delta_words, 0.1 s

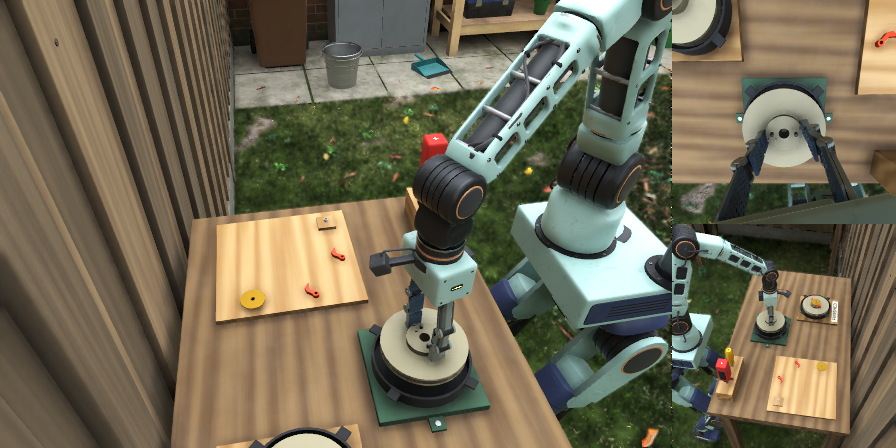R 133 640 486, 0 100 0, -41 0 91, 57. Base. Camera 1603, -1 65 76, 100 1 0

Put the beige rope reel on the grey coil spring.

R away 2 tipaway 0 close 12 B500500500
